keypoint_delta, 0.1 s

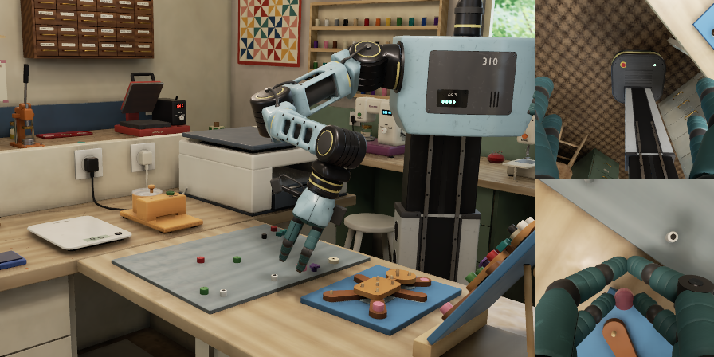R 55 376 1094, -33 94 8, 22 0 98, 0, tips 18 -4 131, 19 9 131, -19 15 131, -19 -16 131. L 568 106 1172, 0 100 0, -100 0 3, 112, tips 19 66 131, 19 -66 131, -19 -66 131, -19 66 131. Base. Camera 455, 0 21 98, 100 -2 0

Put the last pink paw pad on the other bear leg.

R547507478500501500501501500t500503499i500497499m500496499r500505498 L501500500499500500499500500 B500500500
